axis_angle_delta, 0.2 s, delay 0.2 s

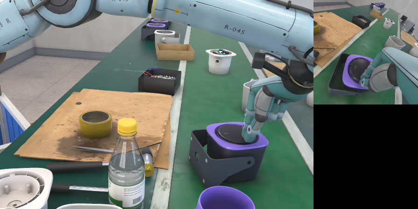R 688 559 124, -12 -18 -98, -77 64 -2, 15, tips 17 48 148, 21 60 149, 5 102 149, -12 51 66, -26 50 60. Camera 1038 7 448, -71 58 -40, 62 79 5

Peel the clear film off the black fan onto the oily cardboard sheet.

position: -0.2 -0.1 -1.6; rotation: -0.52 -0.85 0.03 4.5; gripper: 0.0; thumb: 0.7 2.7 -1.2; index: 0.4 -2.7 -1.3; middle: 0.0 0.1 0.0; ring: 0.0 0.0 0.0; little: 0.0 0.0 -0.1
